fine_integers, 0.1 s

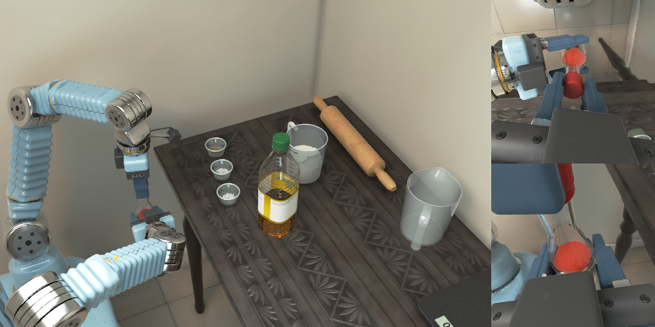R 343 52 765, 2 90 -43, 100 -2 0, 49. L 343 38 875, 0 0 -100, 26 97 0, 27. Camera 177 -899 1792, 31 67 -67, 91 -42 0
34307,5152,76508,-15478,-15103,-9744,4852,34342,3813,87519,-4134,-31111,-35,2663

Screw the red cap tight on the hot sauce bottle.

34272,5174,76543,-15323,-15212,-9667,3996,34338,3743,87530,-4380,-31081,28,1
